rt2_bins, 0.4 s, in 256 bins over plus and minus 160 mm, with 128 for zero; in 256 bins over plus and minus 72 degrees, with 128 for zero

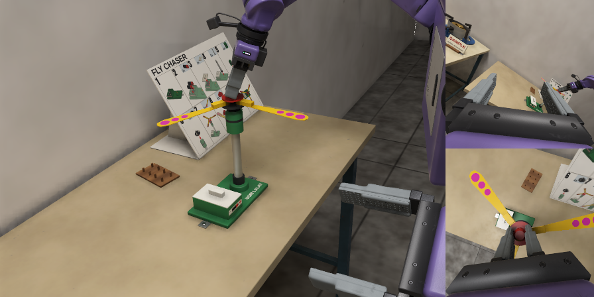R 546 -58 284, 36 10 -93, 26 -96 0, 25. L 248 484 349, 97 -22 -7, -17 -89 43, 94. Base. Camera 220 872 670, 32 -82 -48, -94 -32 -8

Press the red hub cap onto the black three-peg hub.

0 128 128 137 128 128 128 255 128 128 128 128 128 128 0 128 128 128
